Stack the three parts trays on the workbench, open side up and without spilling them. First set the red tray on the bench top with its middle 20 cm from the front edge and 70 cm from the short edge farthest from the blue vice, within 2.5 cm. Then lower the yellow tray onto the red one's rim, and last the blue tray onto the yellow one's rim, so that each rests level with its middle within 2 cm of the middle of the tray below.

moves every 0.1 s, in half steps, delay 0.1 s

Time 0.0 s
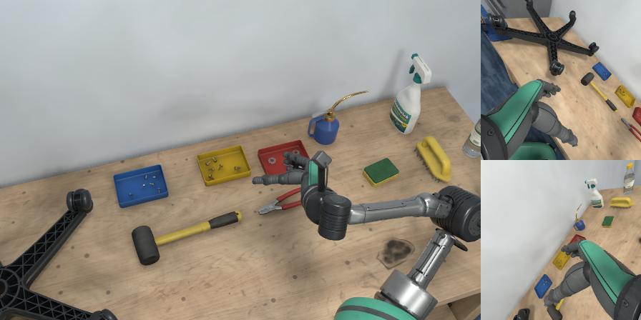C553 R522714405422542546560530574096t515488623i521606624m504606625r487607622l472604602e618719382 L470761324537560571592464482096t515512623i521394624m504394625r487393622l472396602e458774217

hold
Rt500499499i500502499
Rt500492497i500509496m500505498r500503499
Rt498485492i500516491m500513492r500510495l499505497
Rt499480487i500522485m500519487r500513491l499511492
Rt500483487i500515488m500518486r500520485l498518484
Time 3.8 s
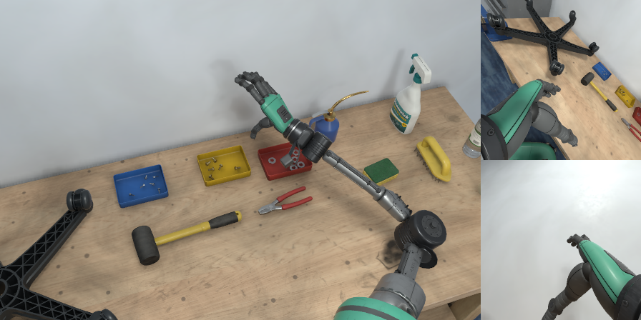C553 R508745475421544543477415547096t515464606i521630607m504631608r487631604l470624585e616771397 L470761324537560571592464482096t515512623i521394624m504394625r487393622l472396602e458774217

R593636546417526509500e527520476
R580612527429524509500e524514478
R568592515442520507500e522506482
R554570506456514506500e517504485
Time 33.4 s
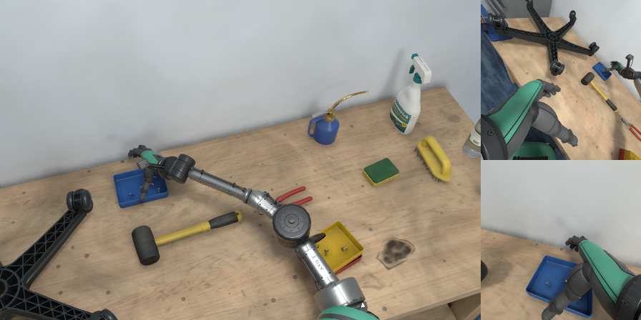C553 R428805462444582488470493595096t515469612i521624612m504624613r487625609l471619590e537771402 L470761324537560571592464482096t515512623i521394624m504394625r487393622l472396602e448784230

R502500500
hold
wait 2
R502524502t500505502i500496503m500496503r500496503l500498502
R501546504t500504502i500499501m500499501
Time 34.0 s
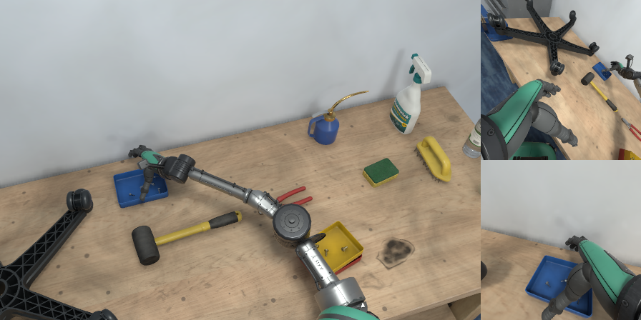C553 R428806463443582488470493595096t515469612i521624612m504624613r487625609l471619590e537771402 L470761324537560571592464482096t515512623i521394624m504394625r487393622l472396602e448784230

R501558504t500501500i500499501m500499501r500498501
R501548504t500500501i500499500m501500500r500499501
R502528502t500505503i500496502m500497501r500499501l500501499
R502510500t500502501i500498502m500498502
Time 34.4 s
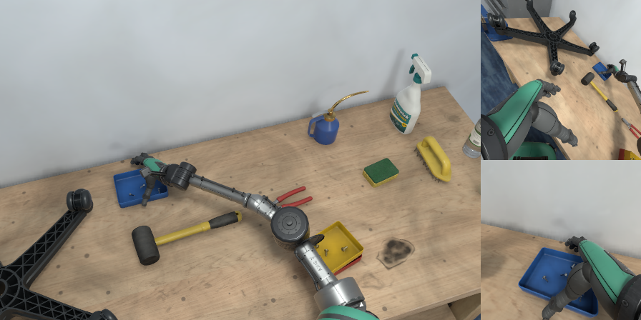C553 R428816464444582488470493595096t515472614i521621614m504623615r487622612l472616593e537775403 L470761324537560571592464482096t515512623i521394624m504394625r487393622l472396602e448784230

Ri500499501m500499501
Rt500502500i500498501m500498501
Rt500499499i500500501m500500501
R500500500t500499500i500501500
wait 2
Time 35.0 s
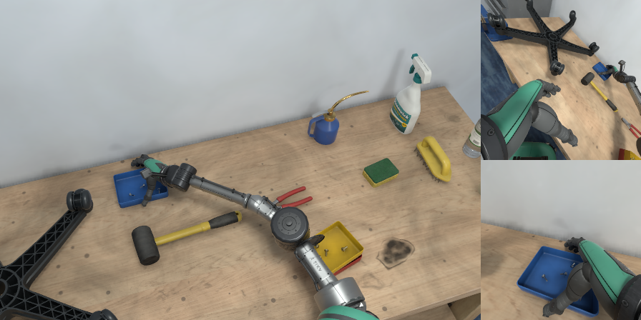C553 R429817464444582488470493595096t515475615i521620616m504621617r487621613l472617592e537775403 L470761324537560571592464482096t515512623i521394624m504394625r487393622l472396602e448784230

hold
hold
Rl499501499
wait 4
Rl499501498
hold
hold
Rl499501499
Rt502500501m500497503r499497503
Rt503507505m500491503r499492504
Rt504513507r499492504
Rt503509505m500491502r500492503
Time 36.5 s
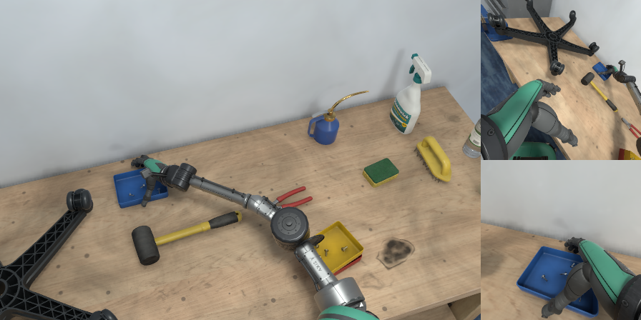C553 R429817464444582488470493595096t517475616i521620615m504618619r487618615l472616593e537775403 L470761324537560571592464482096t515512623i521394624m504394625r487393622l472396602e448784230

Rt501508503m500492502r500491503
Rt502504501m500493502r500491503
Rt502503501m500493502r500491502l499500499
R500500500t501501501m500493502r500491502
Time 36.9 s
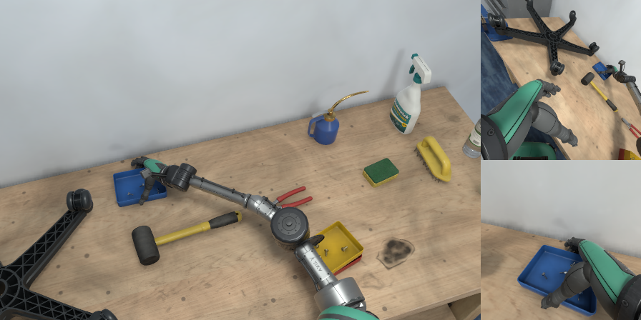C553 R429817463444582488470493595096t520484621i521620615m504608621r487607619l472617592e537775403 L470761324537560571592464482096t515512623i521394624m504394625r487393622l472396602e448784230

Rt496501501r500491502l499500499
Rt491504501m500496501r500491501l499501498
hold
hold
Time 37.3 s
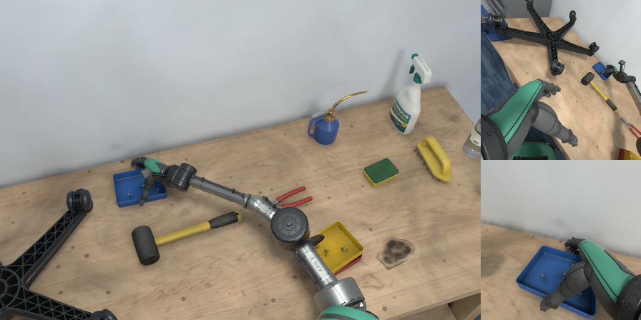C553 R429817464444582488470493595096t519480620i521620615m504604623r487602620l472615594e537775403 L470761324537560571592464482096t515512623i521394624m504394625r487393622l472396602e448784230

Rl500500501
R500498500t498507502
R500494500
R500488500t499507502
